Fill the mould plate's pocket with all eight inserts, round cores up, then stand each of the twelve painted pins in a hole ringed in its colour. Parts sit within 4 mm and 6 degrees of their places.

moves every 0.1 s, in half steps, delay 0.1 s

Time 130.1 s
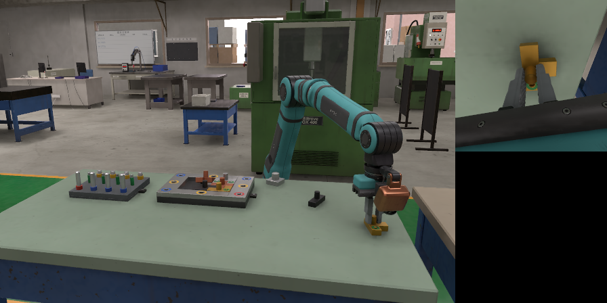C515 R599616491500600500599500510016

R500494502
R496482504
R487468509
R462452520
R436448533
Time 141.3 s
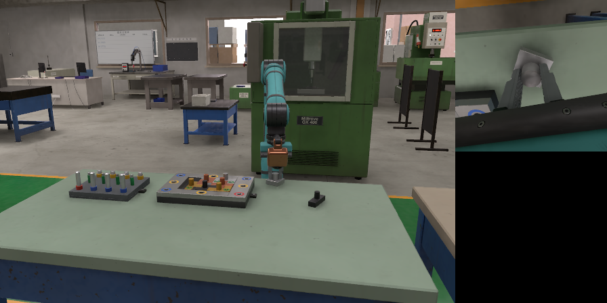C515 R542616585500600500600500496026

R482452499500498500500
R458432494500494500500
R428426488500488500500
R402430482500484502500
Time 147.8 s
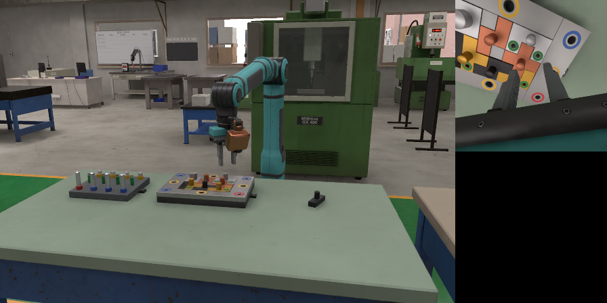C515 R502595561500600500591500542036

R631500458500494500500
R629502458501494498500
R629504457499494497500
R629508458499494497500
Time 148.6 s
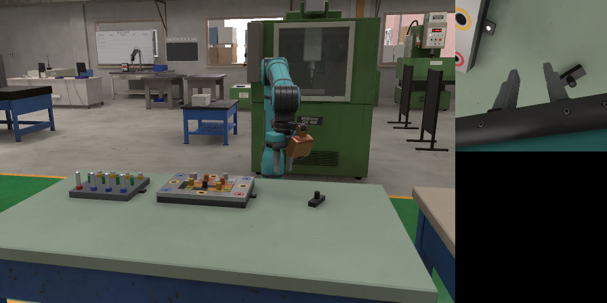C515 R547597545499600500587501549036

R616530462499494497500
R600536467501494498500
R574538476
R546536486
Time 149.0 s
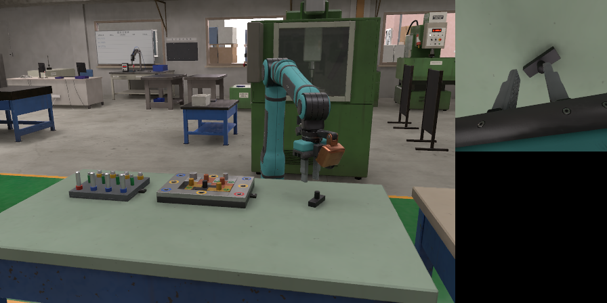C515 R566603539499600500585500552036

R522528495
hold
R502504501498498499500
hold
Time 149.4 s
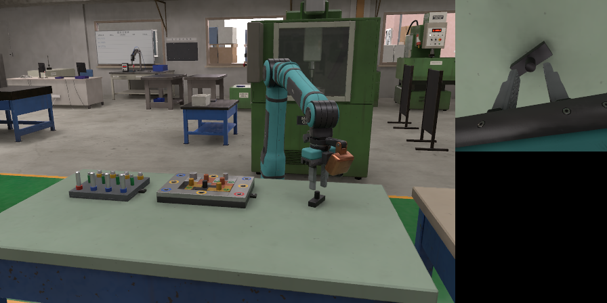C515 R571608537500600501585500552036

hold
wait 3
R496496502
hold
hold
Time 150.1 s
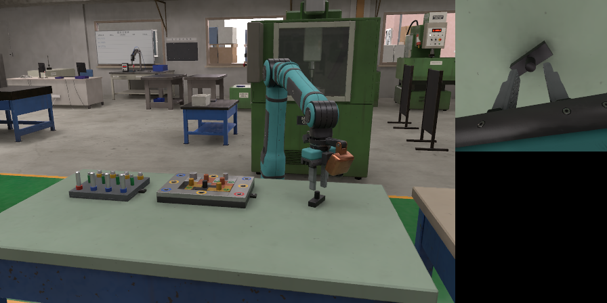C515 R571608537500600500585500553036

hold
R498510503500500500497
R497522505
R497534505
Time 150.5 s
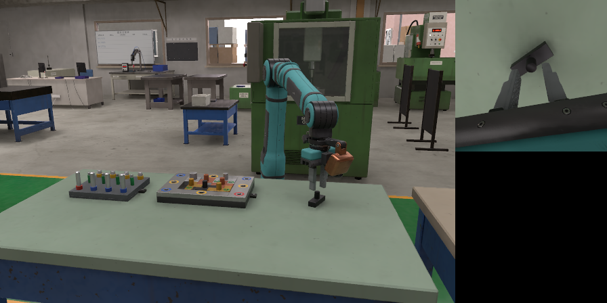C515 R570609537500600500585500553033

R498534503
R499528502
R499518502
R499510502
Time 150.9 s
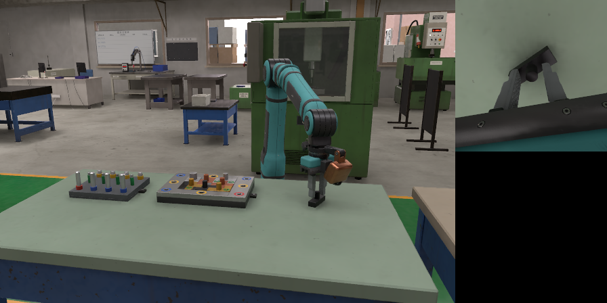C515 R570615538500600500585500553033

hold
hold
hold
R501496503500500500478
hold
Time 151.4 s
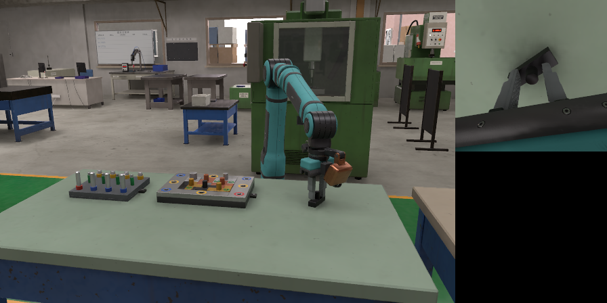C515 R570616538500600500585500553033

hold
hold
R498494503
R495482504
R488464504
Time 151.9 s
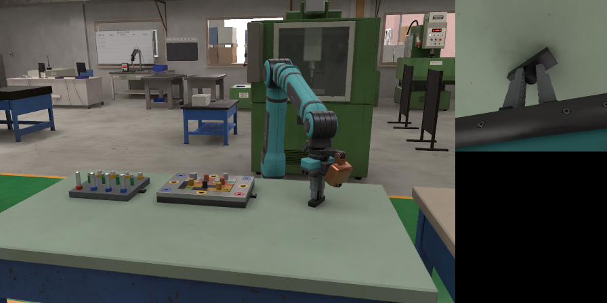C515 R570616538500600500585500553016

R464446508498498499500
R438436513498496499500
R407436520500492500500
R389444521500490500500
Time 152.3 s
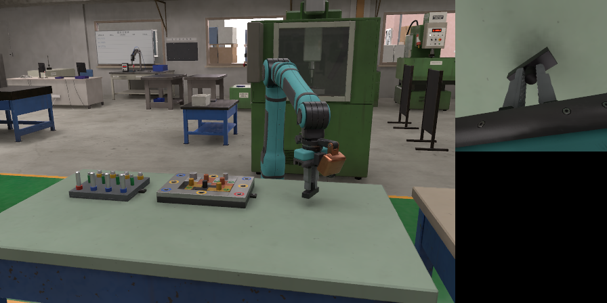C515 R563607539500600500584500554016

R379456524500486500500
R374464525500486500500
R371470526500484503500
R369474524500484503500
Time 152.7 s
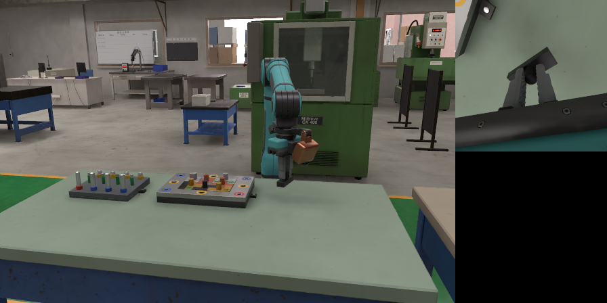C515 R543600543501600500579499561016

R369478524500484503500
R369480527500484500500
R369484526500484500500
R368486526500484500500
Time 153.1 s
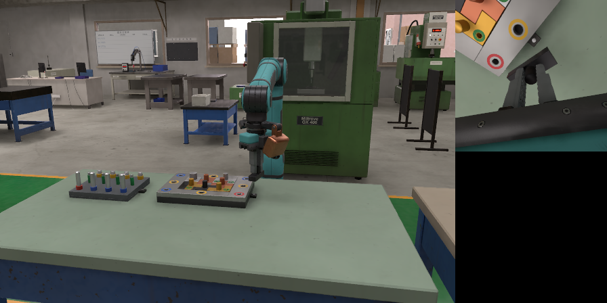C515 R520597547501600500573500568016

R369488527500484503500
R368490526500484503500
R371494526500484503500
R368496524501484501500
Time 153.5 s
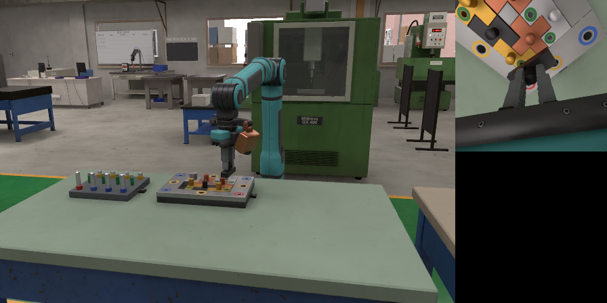C515 R497595551500600500566500575016

R371500524501486502500
R372502524501486502500
R386506523500488500500
R403508520500488500500
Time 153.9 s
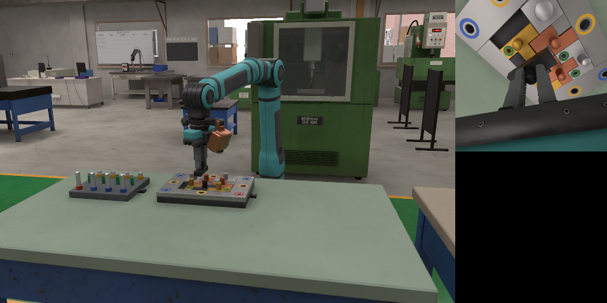C515 R475595555500600500559500581016

R432512515
R455512509501494502500
R479510505
hold
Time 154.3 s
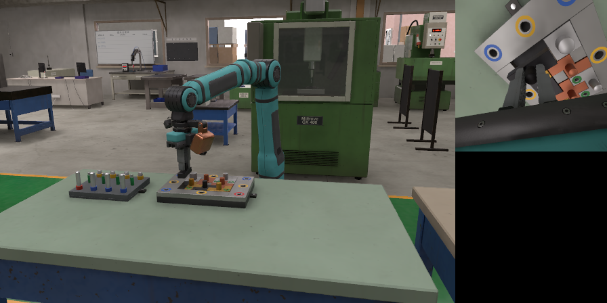C515 R463598557501600500555499583016

hold
R501496502
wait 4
R504496499
hold
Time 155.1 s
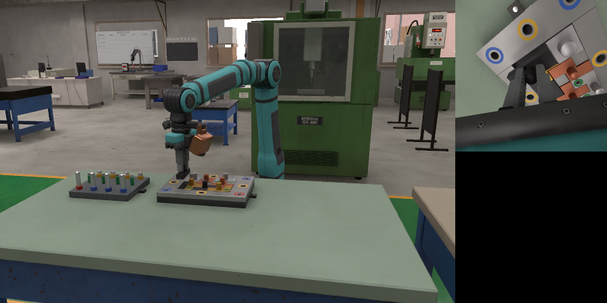C515 R462599557500600501555499584016

hold
hold
hold
R503504501
R503516501
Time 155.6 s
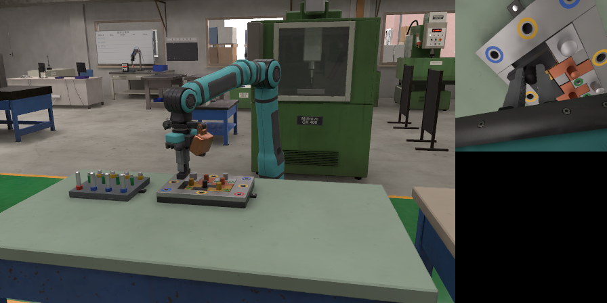C515 R462599557500600501555499584016

R503524501
R502528503
R502524503
R501520502
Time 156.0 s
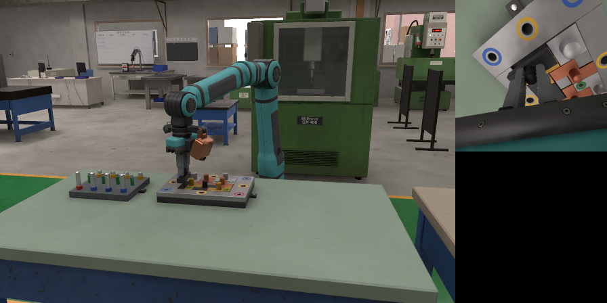C515 R462603557500600501555499584016

R503514501
R503512501
R501512502
R501514502
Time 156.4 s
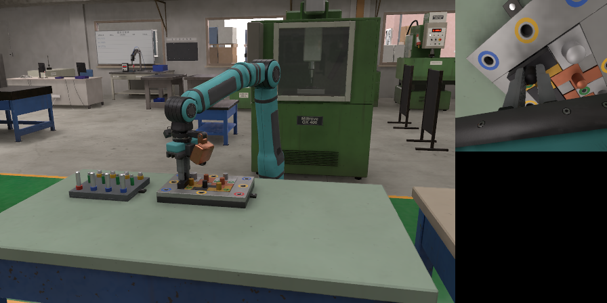C515 R462606557500600501555499584016

R501514502
R501512502
R501508502
R501506502
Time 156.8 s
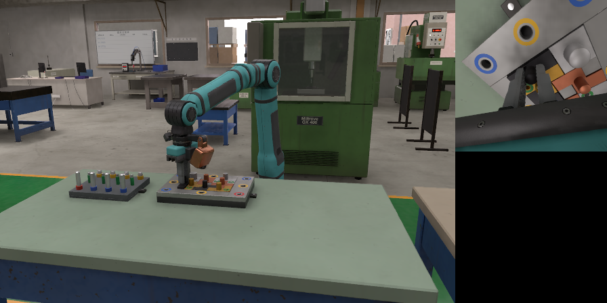C515 R462609557500600500555500584016

hold
hold
hold
R503498501500500500510
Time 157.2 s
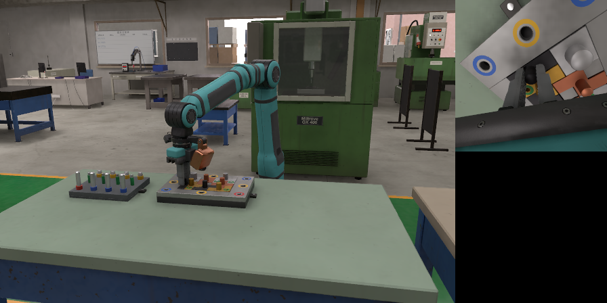C515 R462611557500600500555500584016

hold
hold
hold
R501494502
R501482502
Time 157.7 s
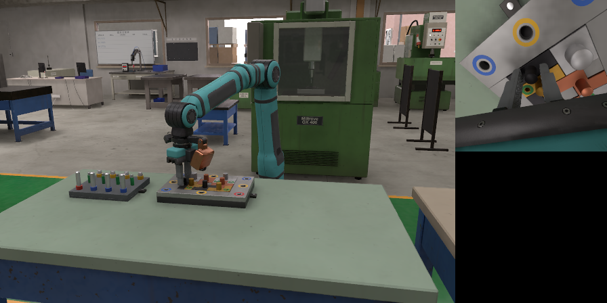C515 R462611557500600500555499584026

R499466503
R487446506
R468434509
R434442517
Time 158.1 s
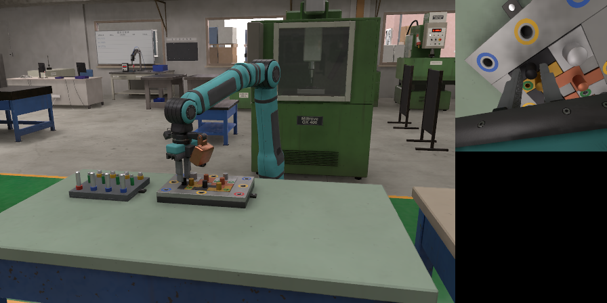C515 R462606557500600501555499584026

R404460522
R383482526
R377492528
R378500530
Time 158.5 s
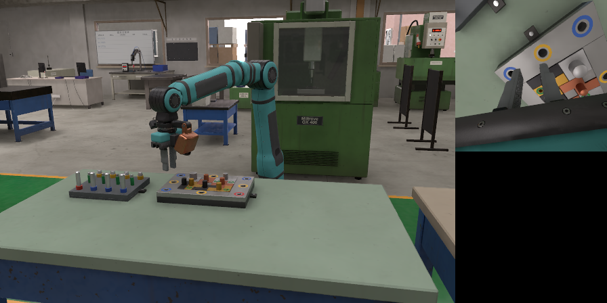C515 R447598560501600500555499584026

R380508529
R382520527
R392532525
R424548519
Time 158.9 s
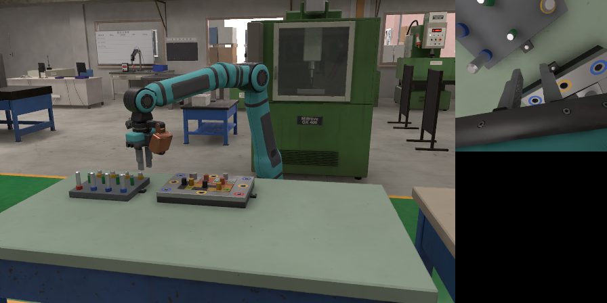C515 R426600565501600500555499584026

R460560512
R486556504
R498542501
R503522501
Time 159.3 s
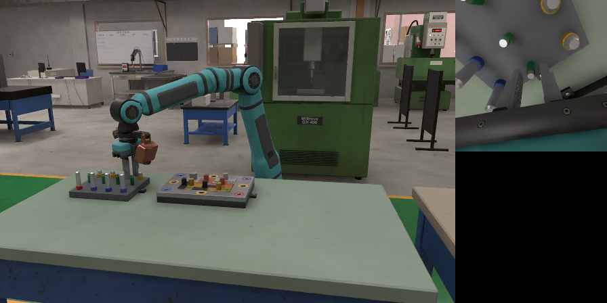C515 R415610568501600501555499584026

hold
hold
hold
R501496502498500501483
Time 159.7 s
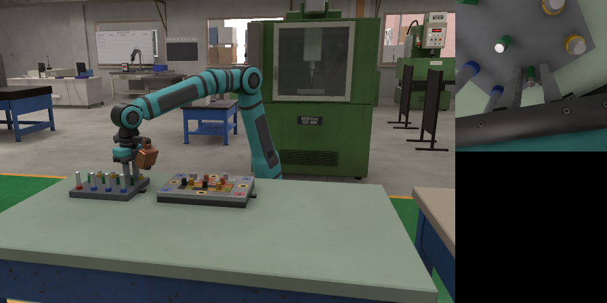C515 R415613568500600501555499584026

R500496500
hold
hold
R502494499
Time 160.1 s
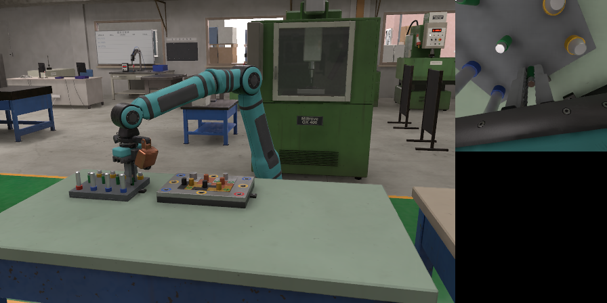C515 R415613568500600500555500584011

R503480501500500500497
R507462500500500500507
R528442499
R557428499
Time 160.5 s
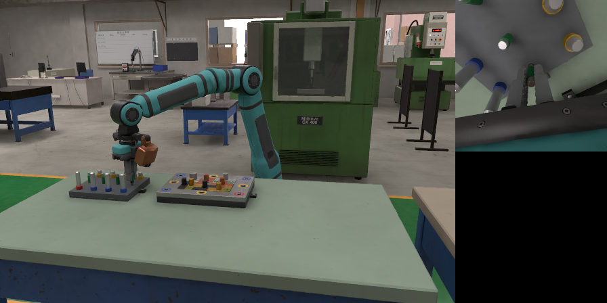C515 R415609567500600500555500584011

R590432496
R615444496
R628460495
R634470496
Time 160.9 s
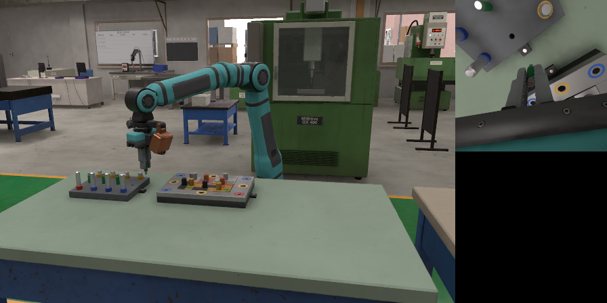C515 R431599566500600500555500584011

R635478495
R637484494
R639488493
R640492494
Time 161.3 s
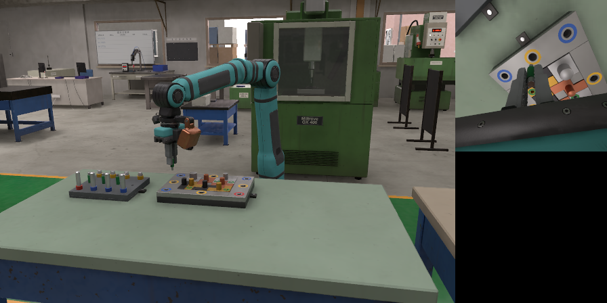C515 R454595565500600500555500584011

R638496495
R638502495
R637506494
R633512494
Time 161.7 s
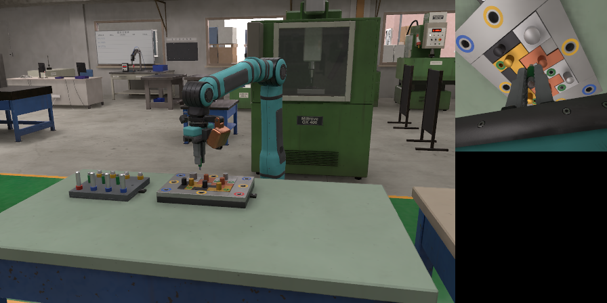C515 R478595564499600500555500584011

R618518494
R600526496
R570528497
R542528499
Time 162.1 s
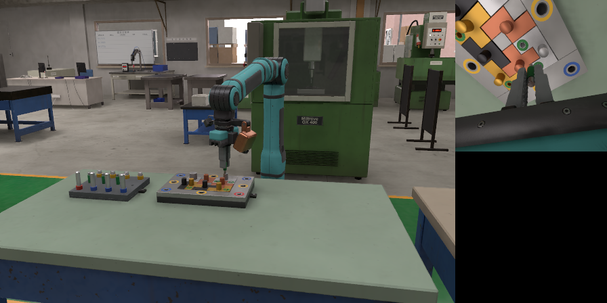C515 R498599563500600500555500584011

hold
R507506500
hold
R501498502
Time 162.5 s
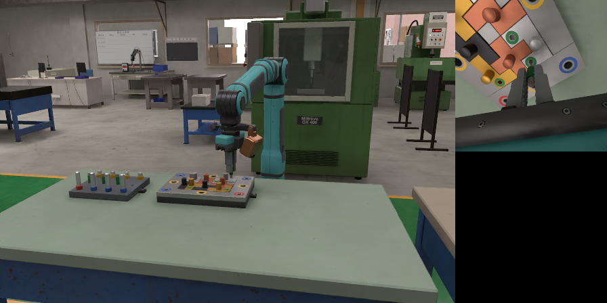C515 R502602563500600500555500584011

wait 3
R501504502
R501508502
R501514502
R501514502
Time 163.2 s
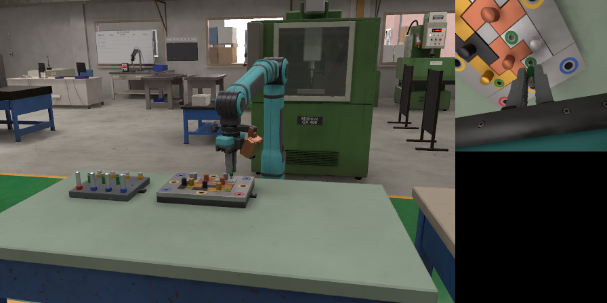C515 R502603563500600500555500584011

R501514502
R501512502
R499512503
R499512503
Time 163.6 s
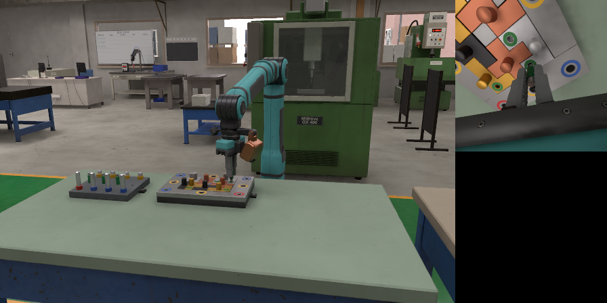C515 R502606563500600500555500584011

R501512502
R501510502
R501506502
R501504502
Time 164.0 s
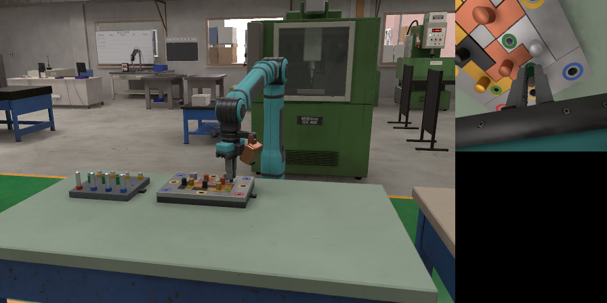C515 R502608563500600500555500584011

hold
hold
hold
R501498502500500500513
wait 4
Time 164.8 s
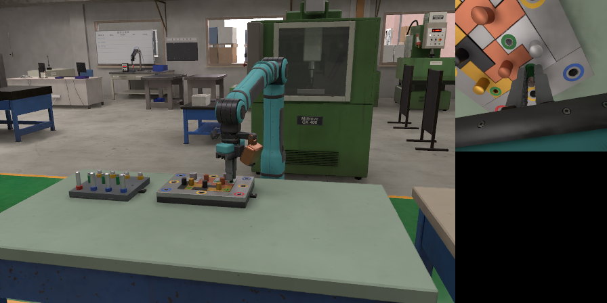C515 R502609563500600500555500584011

hold
hold
hold
R501496502
R501482502
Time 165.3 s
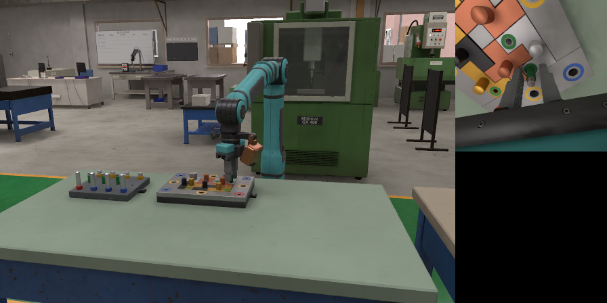C515 R502609563500600500555500584024

R497462502
R485440503
R464426504
R430438506500496500500
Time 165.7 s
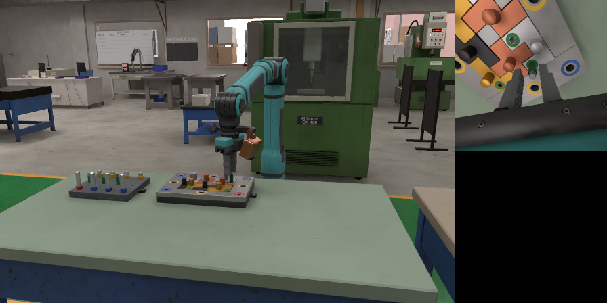C515 R501602563500600500555500584024

R396458509500494500500
R373480511500488500500
R365490512500484500500
R365494512501482502500
